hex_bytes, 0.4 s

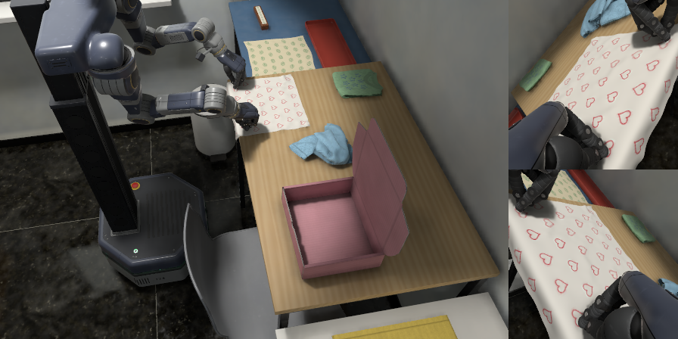R -48 1122 1107, 2 100 2, 77 -3 63, 0, tips 15 48 123, 24 46 124, 6 47 124, -11 43 56, -22 42 51. L -87 1122 1334, 3 100 -1, -94 3 34, 0, tips 16 -50 123, 25 -47 125, 6 -47 125, -10 -43 56, -22 -42 51. Base. Camera 1996, -1 78 63, 100 1 0

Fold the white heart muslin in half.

800800800800800800FFF800800800800800800800800800800800800800800800800800800800800800FFF800800800800800800800800800800800800800800800800800800
